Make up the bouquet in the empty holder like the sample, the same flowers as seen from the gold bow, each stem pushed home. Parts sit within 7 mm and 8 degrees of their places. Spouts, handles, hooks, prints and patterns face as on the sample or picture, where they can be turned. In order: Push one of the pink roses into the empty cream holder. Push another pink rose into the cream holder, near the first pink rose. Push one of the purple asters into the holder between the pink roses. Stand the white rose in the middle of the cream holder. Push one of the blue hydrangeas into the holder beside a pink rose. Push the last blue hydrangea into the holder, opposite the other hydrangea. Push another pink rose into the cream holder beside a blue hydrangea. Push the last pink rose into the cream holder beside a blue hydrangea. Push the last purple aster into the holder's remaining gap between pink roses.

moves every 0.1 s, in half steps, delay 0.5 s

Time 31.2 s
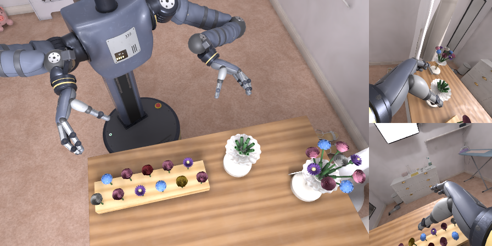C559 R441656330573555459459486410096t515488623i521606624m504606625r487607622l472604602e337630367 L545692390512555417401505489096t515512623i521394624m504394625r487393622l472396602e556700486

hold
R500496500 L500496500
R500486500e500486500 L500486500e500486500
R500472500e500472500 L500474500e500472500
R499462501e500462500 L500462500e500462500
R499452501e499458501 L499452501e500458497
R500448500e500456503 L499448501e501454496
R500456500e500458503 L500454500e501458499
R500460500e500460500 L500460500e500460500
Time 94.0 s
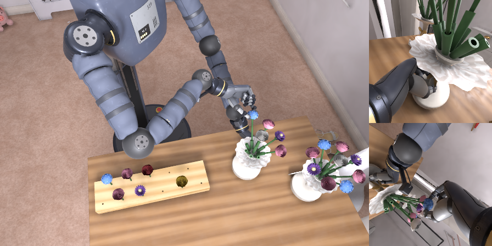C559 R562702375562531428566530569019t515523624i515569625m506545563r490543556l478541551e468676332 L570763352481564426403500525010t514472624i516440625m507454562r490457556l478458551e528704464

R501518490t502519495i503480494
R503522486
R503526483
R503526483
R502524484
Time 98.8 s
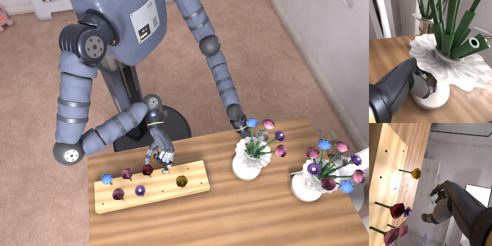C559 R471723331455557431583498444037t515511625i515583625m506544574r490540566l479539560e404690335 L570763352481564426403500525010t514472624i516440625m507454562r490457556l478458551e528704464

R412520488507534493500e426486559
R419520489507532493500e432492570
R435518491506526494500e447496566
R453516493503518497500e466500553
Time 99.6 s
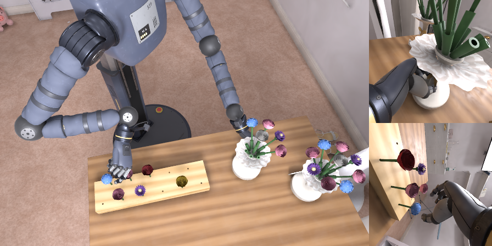C559 R433732327436570468544500410037t515511625i515583625m506544574r490540566l479539560e373685356 L569763352481564426403500525010t514472624i516440625m507454562r490457556l478458551e528704464

Lt506481495
hold
R500502500t500503500i500495501
R501518499t500504500
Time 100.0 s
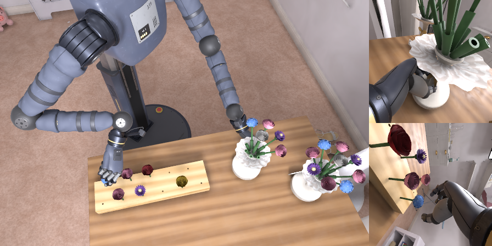C559 R428734326435571473538500408037t515511625i515583625m506544574r490540566l479539560e370685360 L569763352481564426403500525010t514472624i516440625m507454562r490457556l478458551e528704464

R501536499i500495500
R500538500t500504500i500494500
R501530501t500504500i500494500
R500516500t500504500i500494500
Rt500504500i500493500
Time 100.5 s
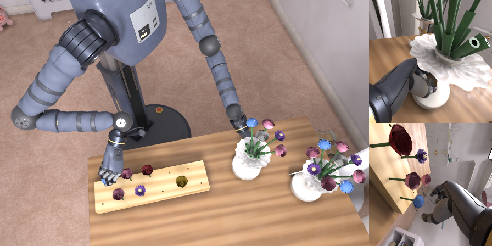C559 R428736326435571473539500408033t515513625i515579626m506544574r490540566l479539560e371685360 L569763352481564426403500525010t515472624i516440625m507454562r490457556l478458551e528704464

R499500501t500505500i500493500
R499496501t501504499i501495499
R499482501t501508499i501492498m500500498r500501498l500501498
R499464501t501511498i502490497m500500497r500500497l501500497
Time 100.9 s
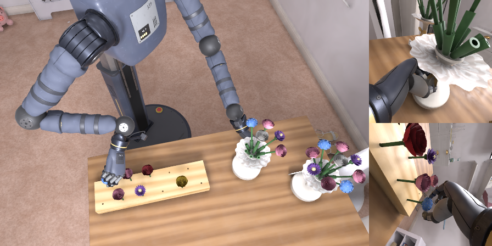C559 R428742326435571473538500408026t515517625i515573626m506544574r490540566l479539560e372688362 L569763352481564426403500525010t515472624i516440625m507454562r490457556l478458551e528704464

R500448500i501491498m500500497r500500497l501500497
R500440500t500512498i501490498m500500497r500500497l501500497
R500446497m500500497r500500497e493500510
R500458489500496500500m500500497r500500497l500500498e493508527
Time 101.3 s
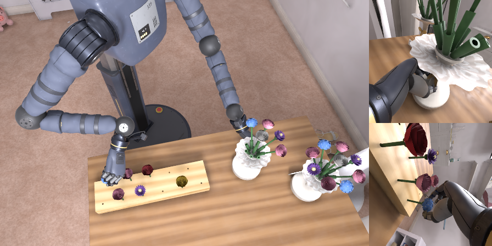C559 R428741326435571473538500408023t515518625i515569626m506544574r490540565l479539559e371687362 L570763352481564426403500525010t515472624i516440625m507454562r490457556l478458551e528704464

R500468458501486499500t501510498m500500497r500500497l500500498e482486513
R502474425504474496500e470452484
R505480408504468493500m500500497r500501497l500501498e465432470 Lt504481494
R513482405506464492500
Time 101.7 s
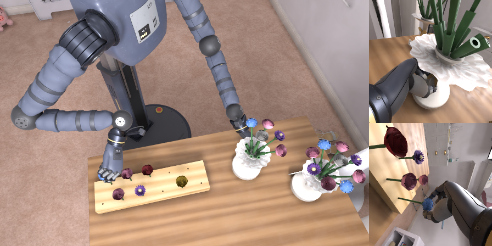C559 R428729325435571473539500408020t515520624i515568625m506544569r490540561l480539555e370685361 L570763352481564426403500525010t515472624i516440625m507454562r490457556l478458551e528704464

R533482414507464490500m500500497
R554484427507464490500m500501498r499501499l500501499e506462452
R574490447506464492500e520472441
R588496467506464492500e532478438
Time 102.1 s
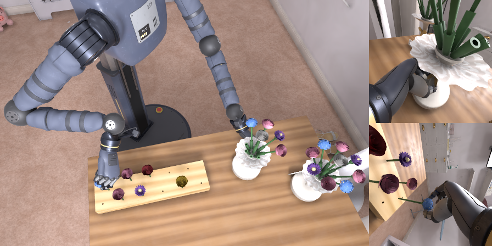C559 R429723311442574465553501415019t515521624i515568625m507544566r491540558l479540553e365677360 L570763352481564426403500525010t515472624i516440625m507454562r490457556l478458551e528704464

R598498485507464490500r500502499l500501499e537484441
R599500498507464490500e540482441
R598498508506464492500e543478441
R598496511506464492500e547478445
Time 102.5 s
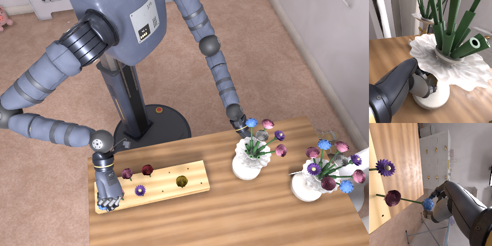C559 R441721295458579455574502433019t515522624i515568625m507545563r490541557l478541552e365668349 L569763352481564426403500525010t515472624i516440625m507454562r490457556l478458551e528704464

R597492513507464490500e546482452
R596488518507466490500
R596484521507466490500
R595480522507464490500
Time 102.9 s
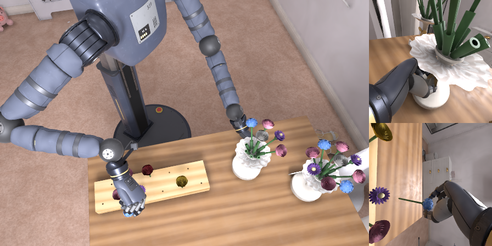C559 R463720293476583450590500455019t515522624i515568625m507545563r490543556l478542551e375663335 L569763352481564426403500525010t515472624i516440625m507454562r490457556l478458551e528704464

R595478525509464492500
R595476525509464492500
R595474525507464490500
R593472526507464490500
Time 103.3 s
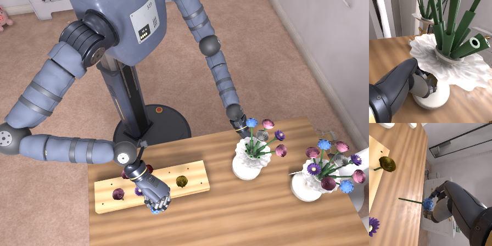C559 R485718296494587451598495480019t515522624i515567625m507545563r490543556l478542551e385662326 L569763352481564426403500525010t515472624i516440625m507454562r490457556l478458551e528704464

R592470528509464492500
R590468529509464492500
R590468529507464490500t502509499
R590468529507464490500
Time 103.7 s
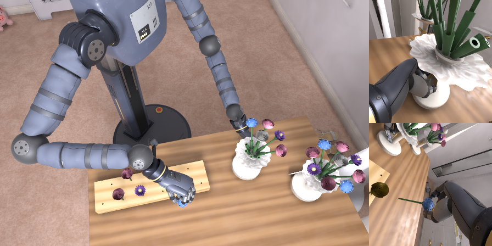C559 R507713301512589456599490506019t515522624i515567625m507545563r490543556l478542551e397669322 L569763352481564426403500525010t515472624i516440625m507454562r490457556l478458551e528704464

R589466528506464492500
R587466529506464492500
R589470530507464490500
R589472530507464490500
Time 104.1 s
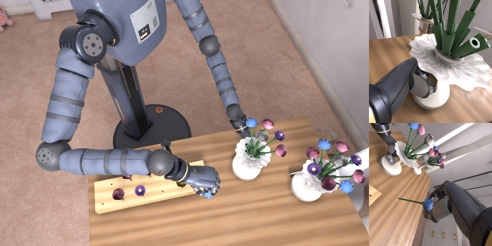C559 R528706307528590467593483532020t515522624i515567625m507545563r490543556l478542551e414674320 L569763352481564426403500525010t515472624i516440625m507454562r490457556l478458551e528704464

R590474532506464492500
R590476535506466492500
R583486539506468492500
R570496537504470493500
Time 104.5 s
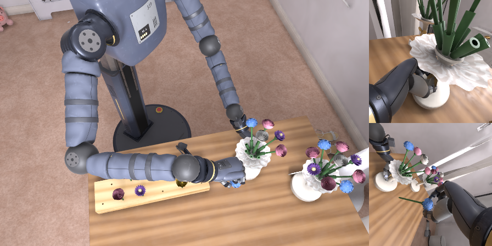C559 R548699314541589482580475555020t516522624i515567625m507545563r490543556l478542551e434676320 L569763352481564426403500525010t515472624i516440625m507454562r490457556l478458551e528704464

R542512531504480496500
R515522524503490497500
R501520513
R499506504499498499500
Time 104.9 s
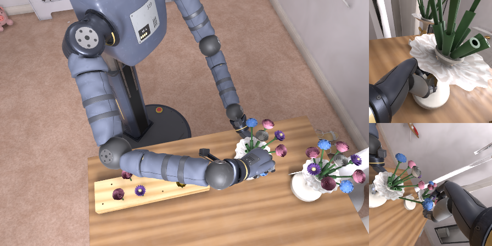C559 R568695322549587498561467572020t516522624i515567625m507545563r490543556l478542551e458675325 L570763352481564426403500525010t515472624i516440625m507454562r490457556l478458551e528704464

hold
R499498501500500500500
hold
hold
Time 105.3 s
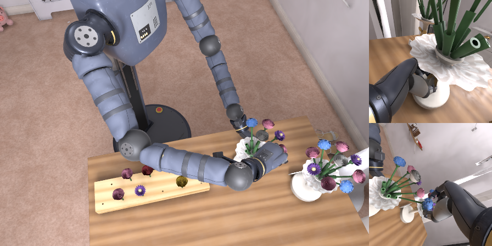C559 R574698328551586505553464577020t516522624i515567625m507545563r490543556l478542551e466675329 L570763352481564426403500525010t515472624i516440625m507454562r490457556l478458551e528704464

hold
hold
R500504500
R501506501
R501506504
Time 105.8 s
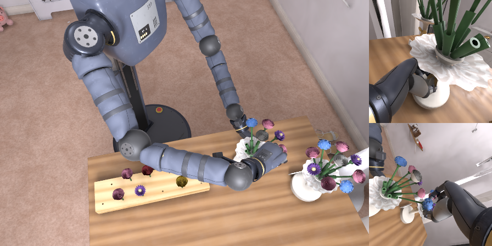C559 R574698328551586505552464577020t516522624i515567625m507545563r490543556l478542551e466675329 L570763352481564426403500525010t515472624i516440625m507454562r490457556l478458551e528704464

R499506504
R497508506
R497506506
hold
hold
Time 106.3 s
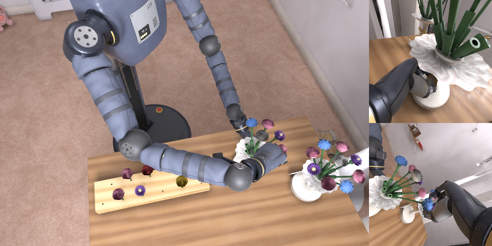C559 R574699328551586505552464577020t516522624i515567625m507545563r490543556l478542551e466675330 L570763352481564426403500525010t515472624i516440625m507454562r490457556l478458551e528704464

hold
R500504503t501514497i502486496l500500501
R499508504t501519495i503482494
R497514508499500501500i503481494 Lt503481494
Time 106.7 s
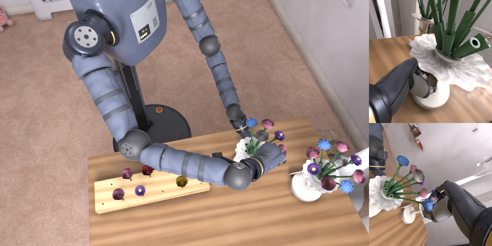C559 R574701329551586505552464577020t516522624i515567625m507545563r490543556l478542551e466676330 L570763352481564426403500525010t515472624i516440625m507454562r490457556l478458551e528704464

R496518513t502521495i503481494
R496522516499498501500t502520495l501500500
R496526516
R496528516
R494528514
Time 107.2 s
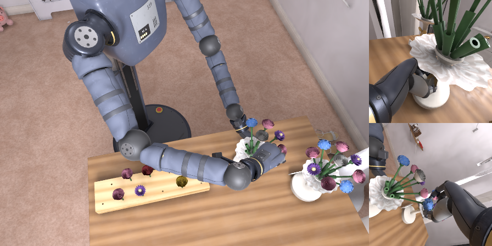C559 R574702329551586505552464577018t515523624i516566625m507545563r490543556l478542551e465677330 L569763352481564426403500525010t515472624i516440625m507454562r490457556l478458551e528704464

R497522511
R497516508
R497512506t504519495
hold
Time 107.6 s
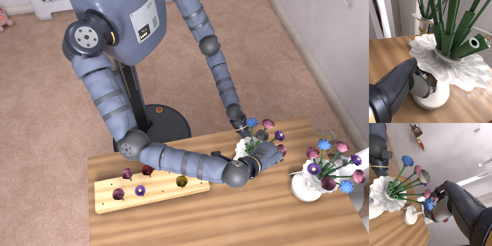C559 R573706332551586505552465578017t514524624i516566625m507545563r490543556l478542551e464679331 L569763352481564426403500525010t514472624i516440625m507454562r490457556l478458551e528704464

hold
R497504500t502510498i500491498
R497500500t499500500i500499500
R499500499t500498500i501501500
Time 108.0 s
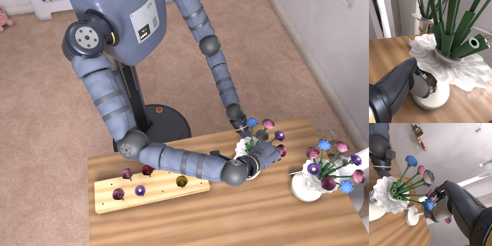C559 R573708333551586505552465578016t514524624i516566625m507545563r490543556l478542551e464681332 L569763352481564426403500525010t514472624i516440625m507454562r490457556l478458551e528704464

R499498499t500498500i501502500
R500484492t500497500i500503500
R502466482t501493500i500509500m500499503r500499502l500499501
R500444466496502499500t501488500i500514500m500499506r500500504l501498505
R490434453493502499500t501492500m500498507r500499505l500499503
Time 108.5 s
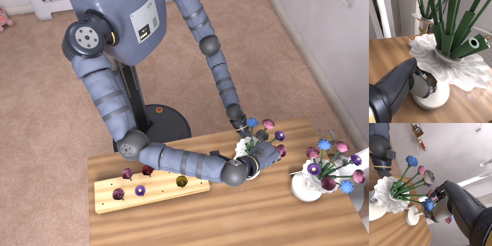C559 R573708333551586505552465578019t514522624i515567625m507545563r490543556l478542551e464681332 L569763352481564426403500525010t514472624i516440625m507454562r490457556l478458551e528704464

R461444443493504499500t500497500i499505500m500500506r500499503l501498503
R430466440492504500500m500500505r500497504l501498503
R410486448490504499500e413502465
R398498462490504499500r500499503l500500502e396506468
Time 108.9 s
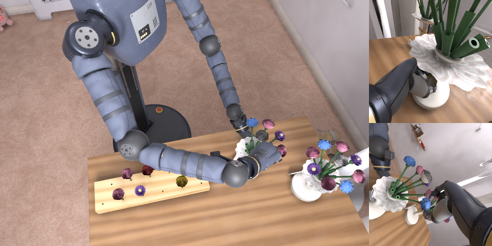C559 R573703330551586505552465578028t514516624i516575625m507544565r490543557l478541552e465677330 L570763352481564426403500525010t514472624i516440625m507454562r490457556l478458551e528704464

R394502481490504499500r500500502
R393504496490504499500r500500502l500500501
R392504508490506499500m500500501l500500501
R394502515490506499500l500500501
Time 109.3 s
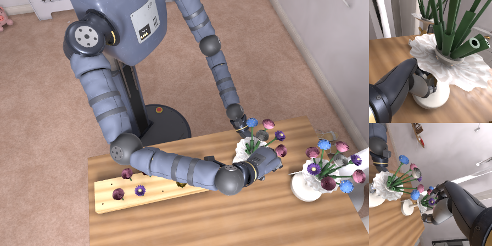C559 R563693318551586497554470579037t515511624i515583625m507543573r490540563l479539557e453674323 L570763352481564426403500525010t514472624i516440625m507454562r490457556l478458551e528704464

R392502522490504499500
R395502525490502499500
R405502526492504500500e387426505
R414502526493504499500e397384501
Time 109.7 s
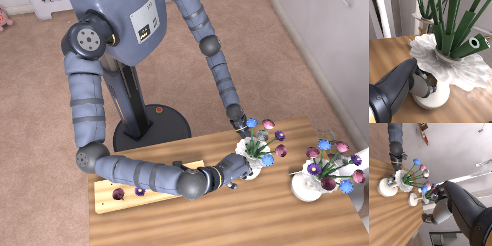C559 R540694313552584488557476579037t515511624i515583625m507543574r490540565l479539559e426675319 L570763352481564426403500525010t514472624i516440625m507454562r490457556l478458551e528704464

R425502523493502499500e419352498
R443504522
R456506518497500500500e494348497 Le501498501
R456508512496502501500
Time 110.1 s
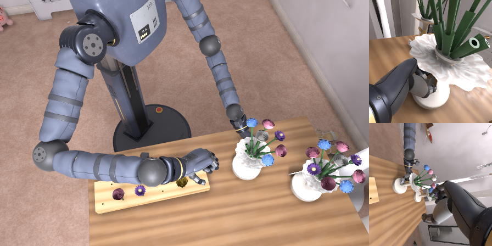C559 R516694318553582480559481578037t515511624i515583625m507543574r490540566l479539559e399664320 L569763352481564426403500525010t514472624i516440625m507454562r490457556l478458551e528704464

R453506507494504500500
R443512514496502499500 Lt505480493
R433518515494502500500
R428524518494504500500
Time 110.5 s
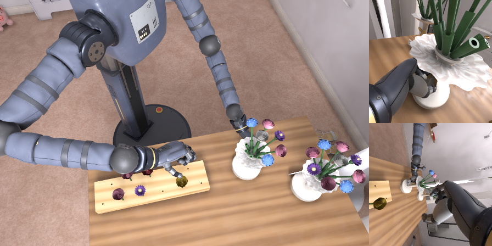C559 R502695323553581476560484578037t515511624i515583625m507543574r490540566l479539559e389631319 L569763352481564426403500525010t514472624i516440625m507454562r490457556l478458551e528704464

R429530519493504499500
R431534518492502500500
R429538516492502500500
R426546514492504500500
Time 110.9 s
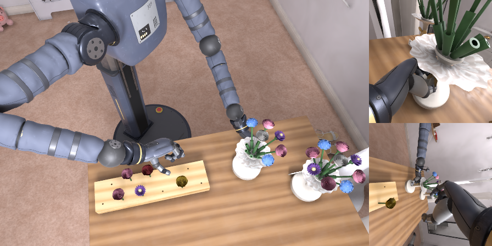C559 R491697325553580471562487577037t515511624i515583625m507543575r490540566l479539559e383619324 L570763352481564426403500525009t514472624i516440625m507454562r490457556l478458551e528704464

R425556515492504500500
R425566512492504500500e444548558
R426572511492504500500e446560565
R432576511492504500500e453570569 Le501500501
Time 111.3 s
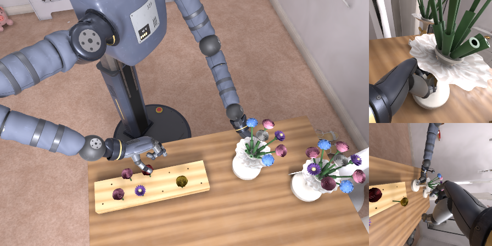C559 R476703328553577465564491576037t515511624i515583625m507543575r490540566l479539559e372620333 L570763352481564426403500525009t514472624i516440625m507454562r490457556l478458551e528704464

R439576509493504501500e460574573
R453566507494502500500e470564563
R466550505497502500500e488536531
R479528501499502501500e500504500
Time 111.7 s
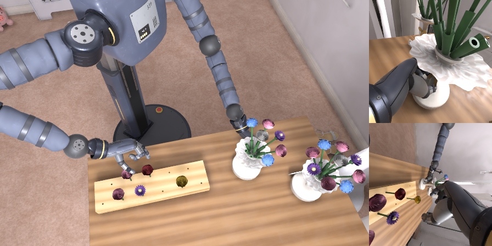C559 R460716330553574458566496575037t515511624i515583625m507543575r490540566l479539559e359631346 L569763352481564426403500525009t514472624i516440625m507454562r490457556l478458551e528704464

hold
hold
hold
hold
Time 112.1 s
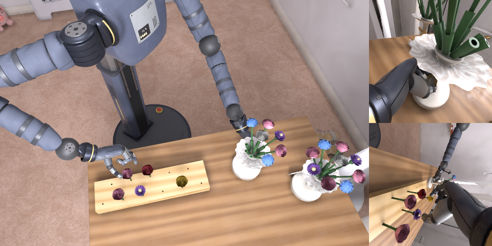C559 R448731331552571452568499573037t515511624i515583625m507543574r490540566l479539559e353644359 L569763352481564426403500525009t514471624i516440625m507454562r490457556l478458551e528704464

hold
R501482501t500494500i500506500
R500460503e490478518
R500444503e486476531
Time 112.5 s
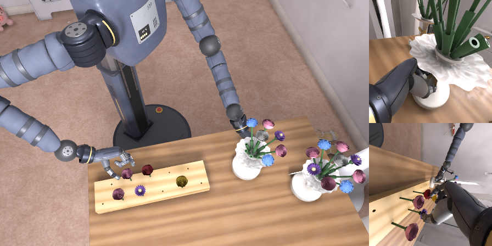C559 R446733331551571452569500573037t515511624i515583625m507543574r490540566l479539559e353644358 L569763352481564426403500525009t514472624i516440625m507454562r490457556l478458551e528704464

R499440501499500499500e487476532
R499452501e488476525
R499468501e493482516
R500484500e497494508
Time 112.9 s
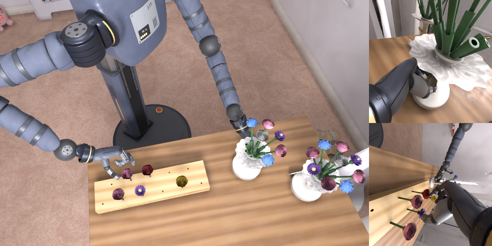C559 R446729331551571452569500573043t514507624i515587625m507543575r490540566l479539559e352641360 L570763352481564426403500525009t514472624i516440625m507454562r490457556l478458551e528704464

Re499498501
hold
hold
hold
